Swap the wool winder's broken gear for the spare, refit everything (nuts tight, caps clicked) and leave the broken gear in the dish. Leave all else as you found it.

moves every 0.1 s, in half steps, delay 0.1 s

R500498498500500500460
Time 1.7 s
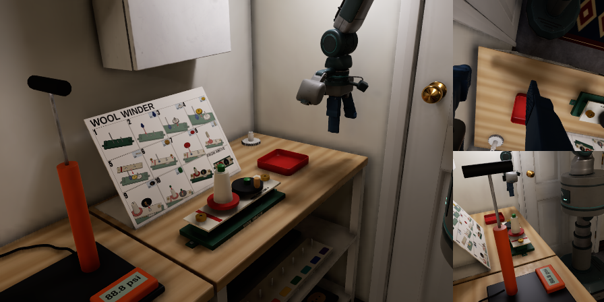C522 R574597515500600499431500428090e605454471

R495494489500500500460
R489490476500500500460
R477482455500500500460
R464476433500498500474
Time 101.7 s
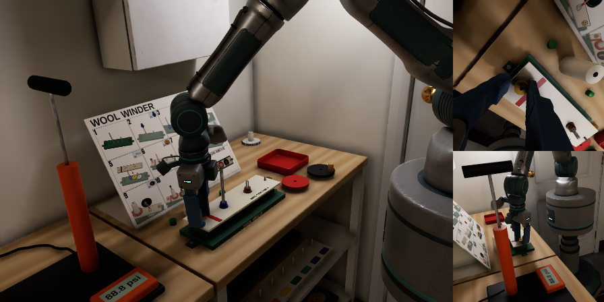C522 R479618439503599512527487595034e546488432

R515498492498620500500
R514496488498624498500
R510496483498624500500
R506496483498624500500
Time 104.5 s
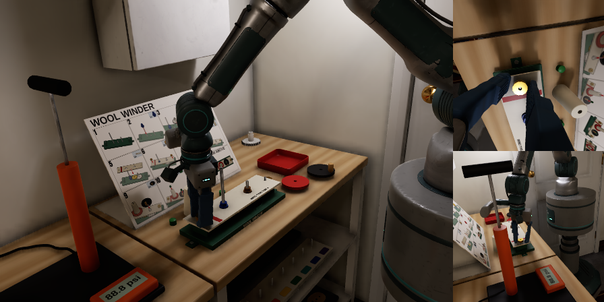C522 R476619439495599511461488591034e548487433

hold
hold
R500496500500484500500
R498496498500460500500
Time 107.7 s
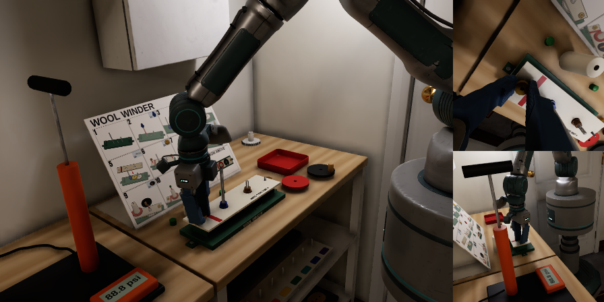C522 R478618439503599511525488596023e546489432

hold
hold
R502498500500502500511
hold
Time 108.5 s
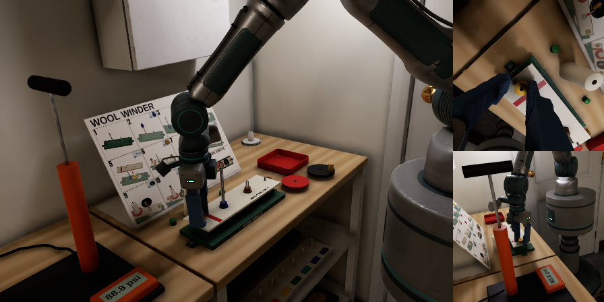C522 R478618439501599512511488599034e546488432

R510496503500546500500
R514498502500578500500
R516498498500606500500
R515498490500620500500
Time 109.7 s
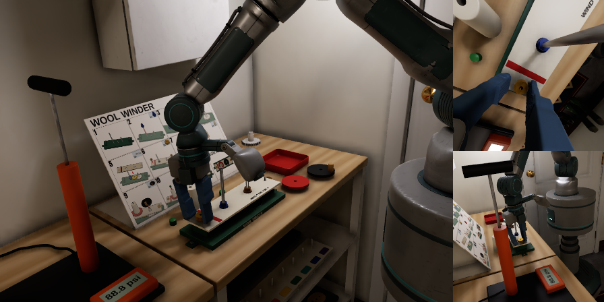C522 R481618433510599494582488443034e545490435

R487496492498624502500
R487496494498624502500
R486496498498624502500
R485496504500622502500
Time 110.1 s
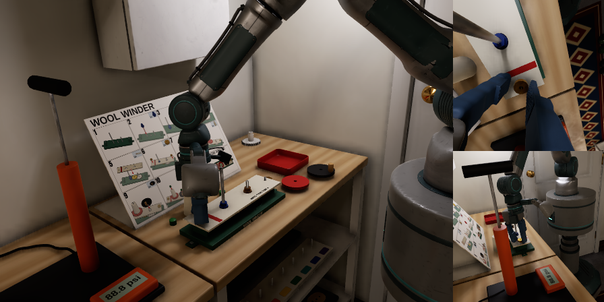C522 R478618432501599488508488401034e546488436

R487498507500624502500
R489498509500622502500
R491496511500620502500
R494496513500618502500
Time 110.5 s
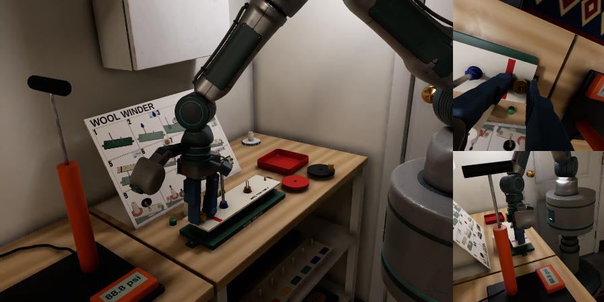C522 R475618433492599492429488431034e548487436

R498496516500618502500
R500496516500618502500
R504496517500618500500
R508498515500618500500
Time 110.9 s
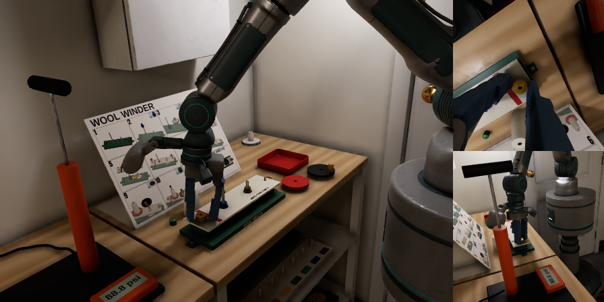C522 R474618436488599500401488508034e549486435

R510498513500620500500
R511498511502610500500
R511496507502588500500
R510496503502556500500
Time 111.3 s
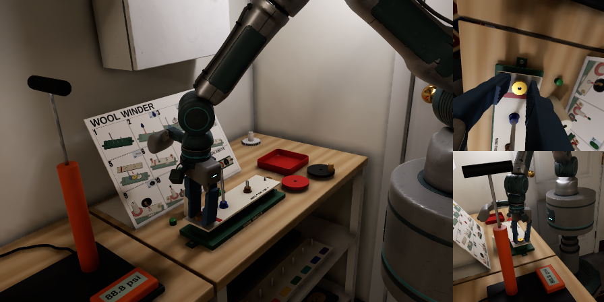C522 R475618439492599509439488578034e548487433

R508496497500526500500
R507498495500506500475
R504498497
hold
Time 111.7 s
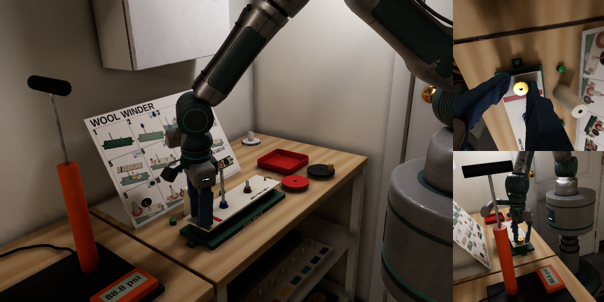C522 R476618439495599511461488591034e548487432

hold
hold
hold
R500496500500488500500
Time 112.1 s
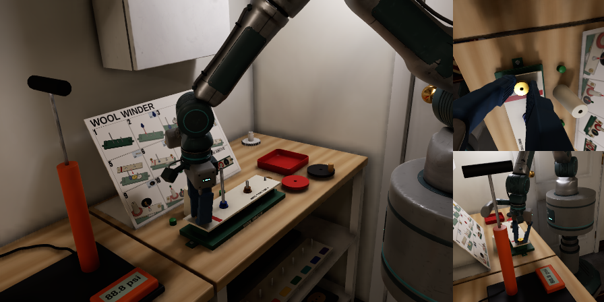C522 R476618439495599511460488591024e548487432

R498496498500464500500
R497496496500432500500
R495496493500402500500
R495496491500384500500
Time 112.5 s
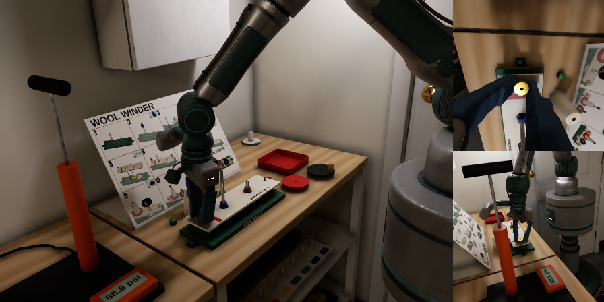C522 R476618438493599510439488578024e548486432

R497496490500380500500
R499496490500382502500
R501496488500382502500
R503496490500382500500
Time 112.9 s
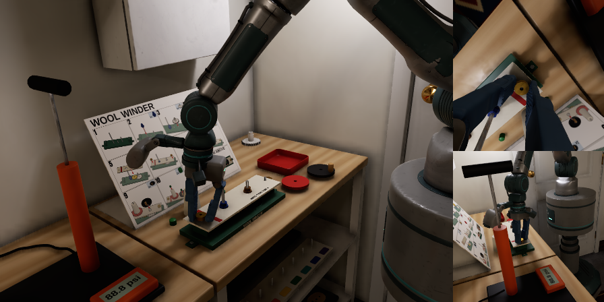C522 R475618436488599501401488508024e549485434

R507496491500382500500
R509496491500380500500
R511498491500378500500
R513498493500378500500
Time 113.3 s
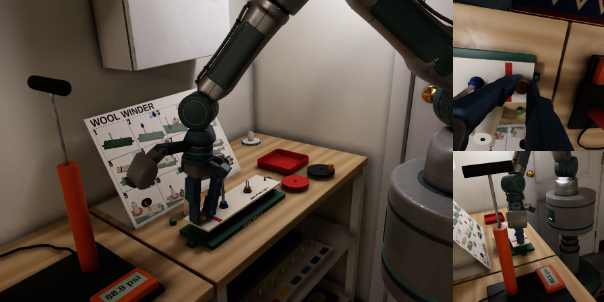C522 R475618434491599492429488431023e549486436

R515498496500376500500
R514498500500376500500
R516498504502376500500
R513498506502376500500
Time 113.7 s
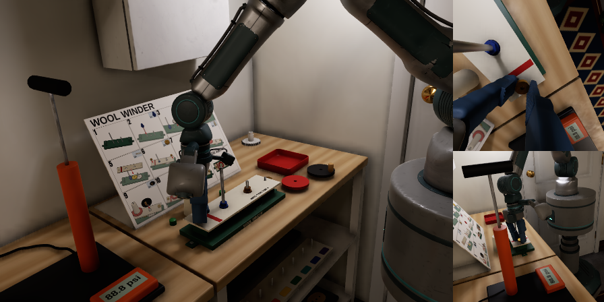C522 R478618433501599488508488401023e547488437

R513498510502376498500
R511498511502376498500
R508498513502376500500
R506498515502376500500
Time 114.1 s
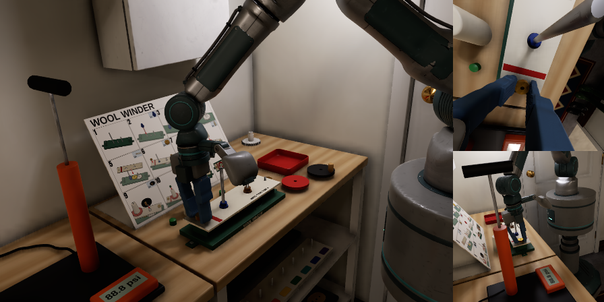C522 R480618434510599492581488443023e545490436

R502498516502376500500
R498498516504376500500
R496498516504376502500
R492498513502376502500
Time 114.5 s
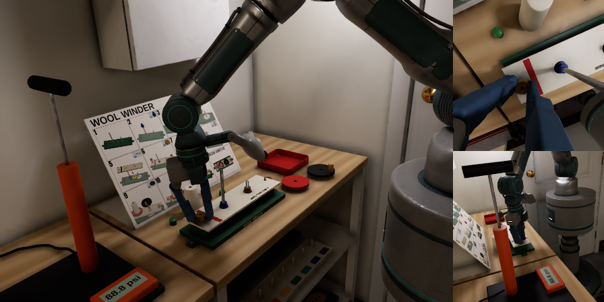C522 R481618436512599502595488527023e545490434

R491498511502376502500
R489498509502384502500
R489498507502406502500
R491498505502434502500
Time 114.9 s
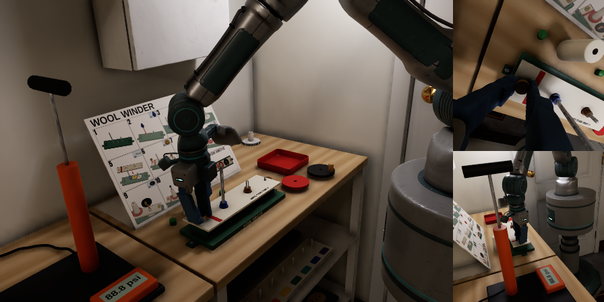C522 R479618439506599510541488591023e546489432

R496498503502466502500
R498498502502488502500
hold
hold
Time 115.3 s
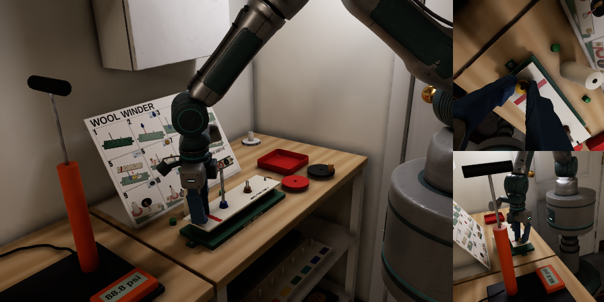C522 R478618439502599512511488599023e547488432

R502498500500500500500
hold
hold
hold
R502496500500500500500
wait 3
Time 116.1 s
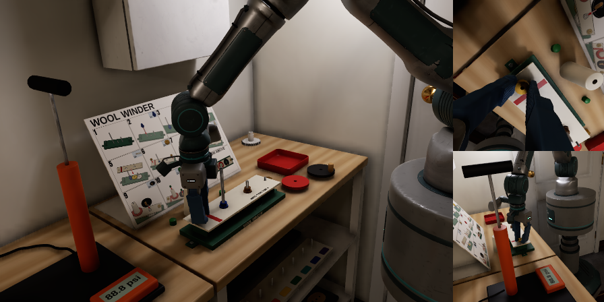C522 R478618439502599512510488599023e547488432

R502496500500500500511
hold
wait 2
R504498498500502500500
R506498501502522502500
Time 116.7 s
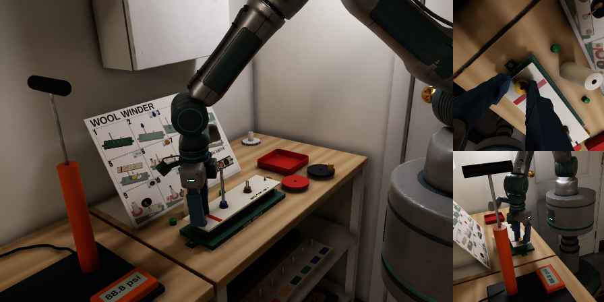C522 R478618439502599512510488599034e547488432

R507498505502548502500
R510498501500580502500
R514498498498606500500
R515498492498620500500
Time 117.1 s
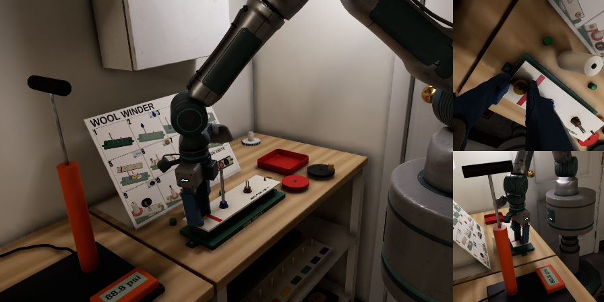C522 R479618439504599511540488591034e546488432

R514498488498624500500
R510496483498624500500
R508496483498624500500
R504498482498624500500
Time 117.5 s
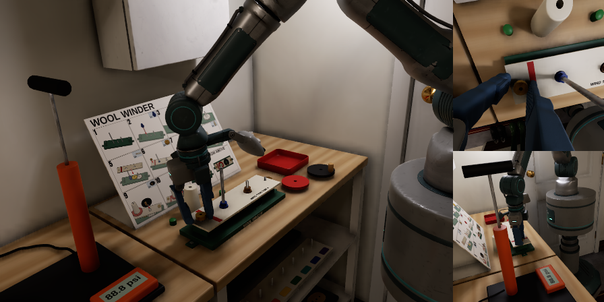C522 R481618437511599504595488528034e545489434

R500498484498624500500
R496498485498624500500
R492496487498622500500
R489496489498622502500
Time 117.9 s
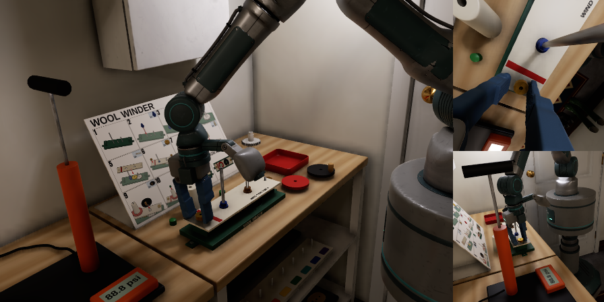C522 R481618434510599494582488443034e545489435

R487496492498624502500
R486496496498624502500
R486496498498624502500
R486496502498622502500
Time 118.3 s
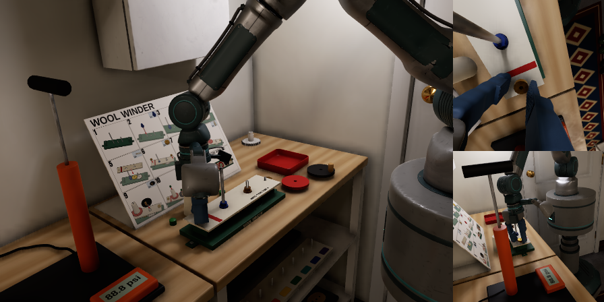C522 R478618432501599488508488401034e547488436

R487498507500622502500
R489498511500622502500
R491496511500620502500
R494496513500618502500
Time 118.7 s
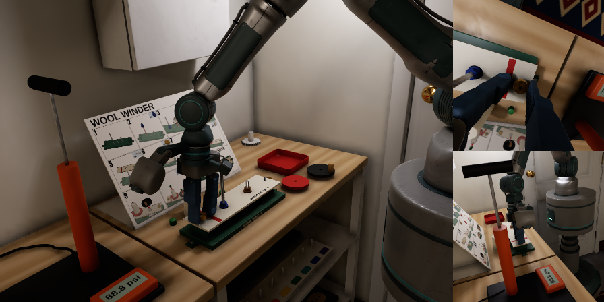C522 R475618433492599492429488431034e548487436

R498496514500618502500
R500496516500618502500
R504496517500618500500
R508498515500620500500
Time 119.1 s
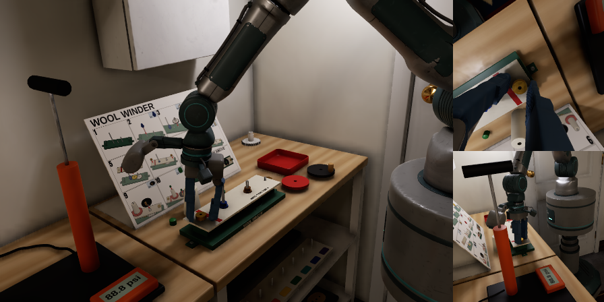C522 R474618436488599500401488507034e549486435

R510498513500622500500
R513498512502610500500
R511496507502586500500
R510498503502556500500
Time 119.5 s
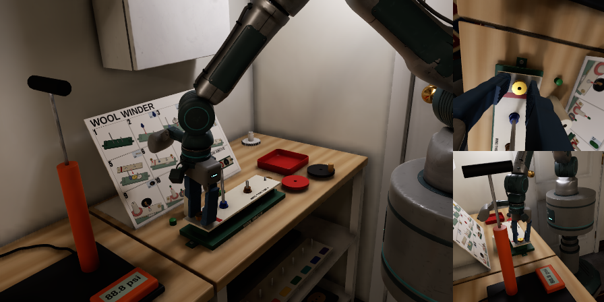C522 R475618439492599509439488578034e548486433

R508496499500526500500
R506498497500506500475
R504496497
hold
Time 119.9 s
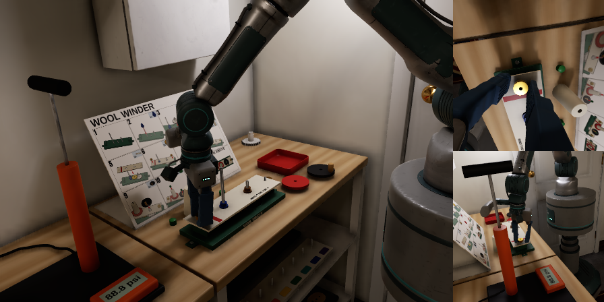C522 R476618439495599511461488591034e548486432

hold
hold
hold
R500496500500488500500
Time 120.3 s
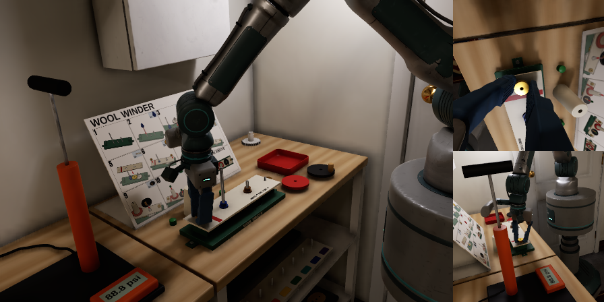C522 R476618439495599511460488591024e548486432

R498496498500466500500
R497496496500436500500
R495496493500408500500
R495496491500390500500
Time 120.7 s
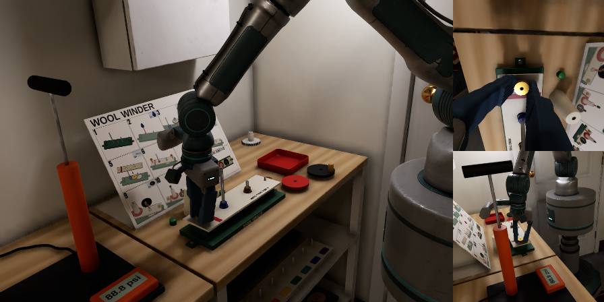C522 R476618438493599510440488579024e548486432

R495496489500384500500
R499496488500382500500
R501496488500382500500
R503496488500382500500
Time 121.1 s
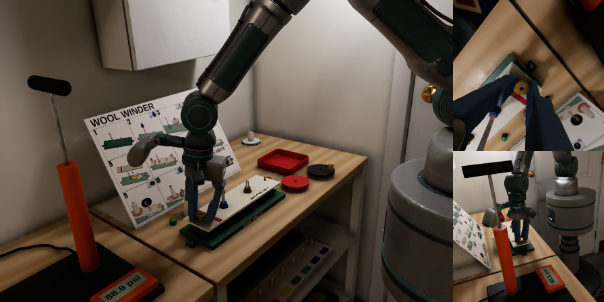C522 R474618436488599501401488511024e549485434

R505496489500384500500
R509496491500384500500
R511496493500382500500
R513496495500382500500
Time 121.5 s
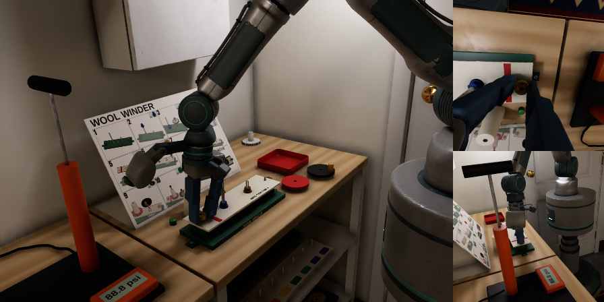C522 R475618433491599492425488435024e549486436

R512496497502382500500
R514496500502382500500
R514496504502382500500
R511496505500382500500
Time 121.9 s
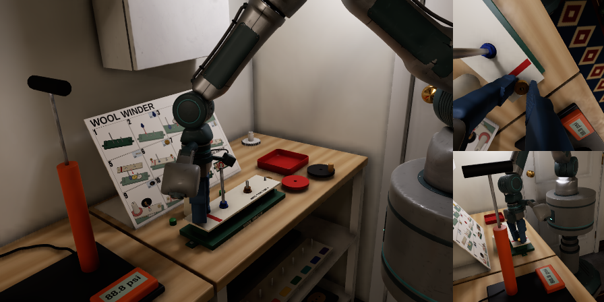C522 R478618432499599488499488401024e547487437

R511496507502382500500
R511498509502382500500
R509498511502384500500
R507496513502384500500
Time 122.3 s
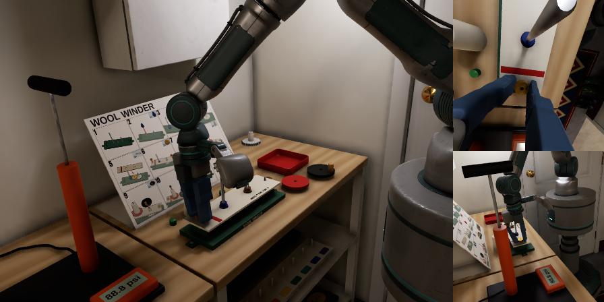C522 R480618434508599491573488433024e545489436

R502496514504382500500
R501496512504394500500
R499496510502418500500
R499496506502448500500
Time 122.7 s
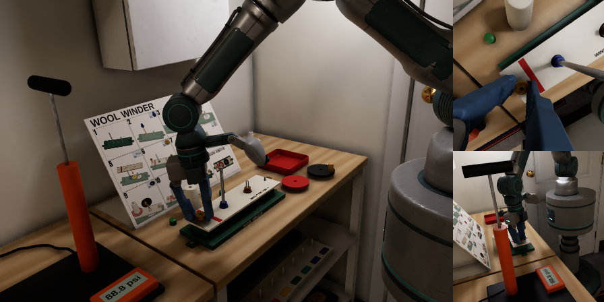C522 R481618436512599500599488507024e545490434

R500494504502476502500
R500492502
hold
hold
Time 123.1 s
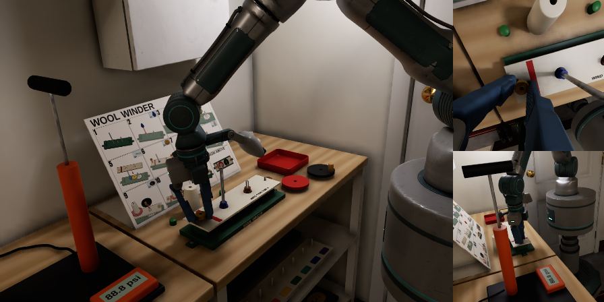C522 R481618437512599504595488530024e545490434

hold
R500490500
R500482500
R500470500
R502464496500502500500
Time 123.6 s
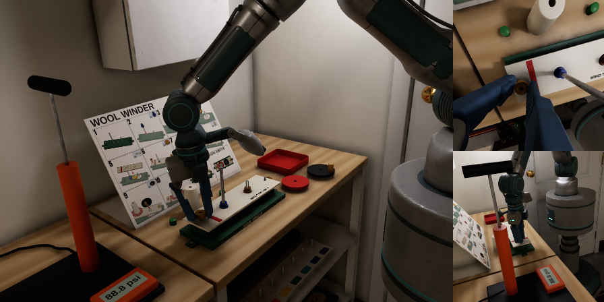C522 R481616437512599504595488530024e546489434

R509468475500512500500
R512482449500524500500
R516508421500544500500
R519536410498558500500
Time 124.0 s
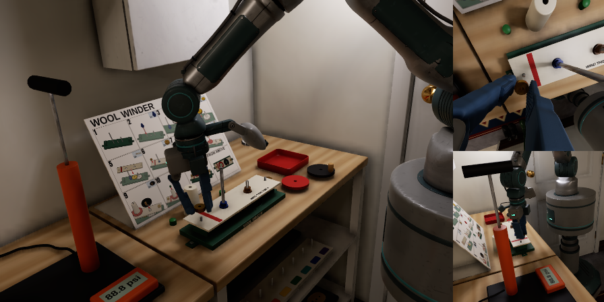C522 R481611432511599503597488522024e548486431

R517564422498558500500
R513574445498546500500
R508568471498528500500
R505550491
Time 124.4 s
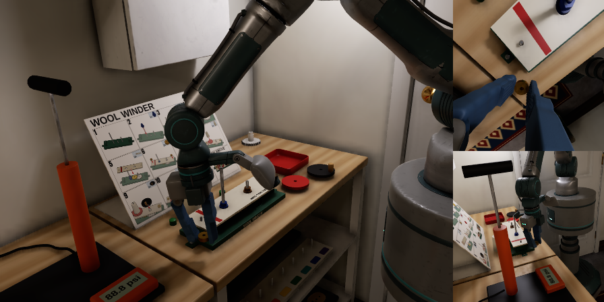C522 R484622416512599499598488485024e544491425

R504530498498502502500
R504516500
R502506500
hold
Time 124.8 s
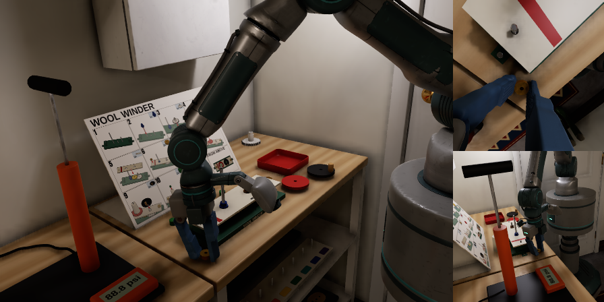C522 R484630415512599497597488480024e541495424

hold
hold
R502498500500500500510
hold
hold
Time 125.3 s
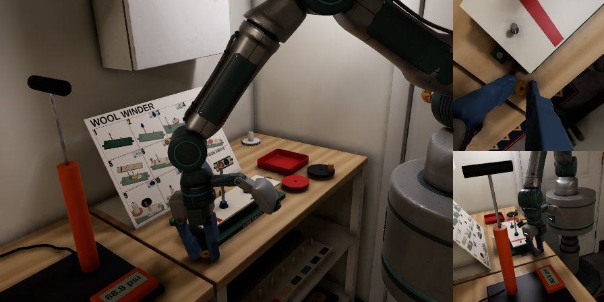C522 R484631415512599497597488480027e541496424

hold
R504496500
R504494500
R506490499
R508486499
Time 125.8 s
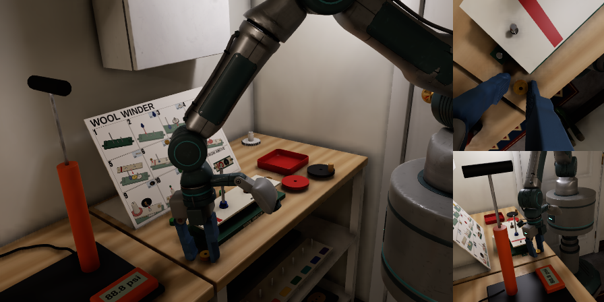C522 R485630415512599497597488480034e541495424

R506478499
R504468500
R512452501500502500540
R532434506500506500540
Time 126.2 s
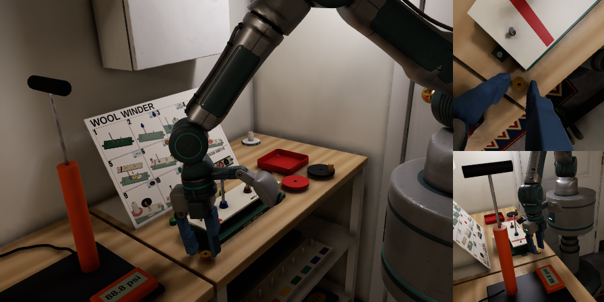C522 R485626415512599497597488480034e543493424

R555426515500512498540
R577430527498516496540
R588444539498518496516
R591454549498520496500
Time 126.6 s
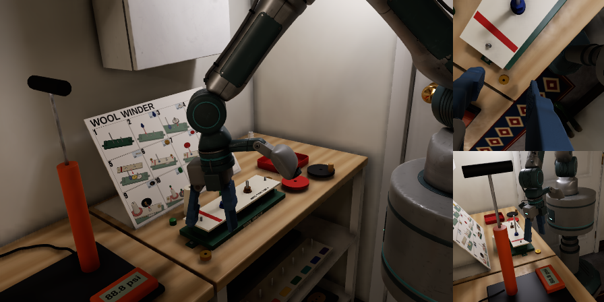C522 R497612419513599496595487472076e554481426

R586462559499522494500
R580468572499522494500
R571476583499522494500
R561482592499524494500
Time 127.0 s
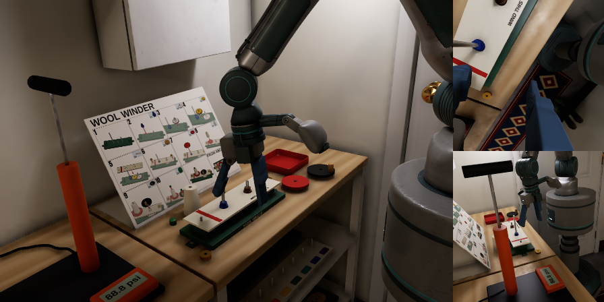C522 R514605431514599492589484458090e567471433

R549490599499524494500
R536498605499522494500
R523506608499520494500
R511516608498518496500
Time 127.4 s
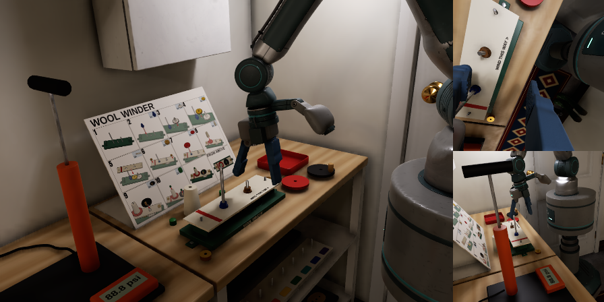C522 R523604451516598488580480444090e573468443

R501528595500514496500
R495538574500510498500
R495540546502506498500
R498534520502504500500
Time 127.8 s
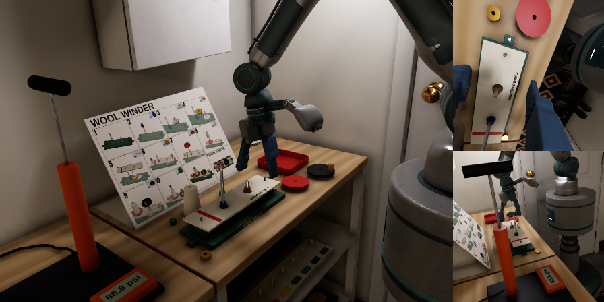C522 R523610469517597484574477437090e569472454

R500520504
R502508500
hold
hold
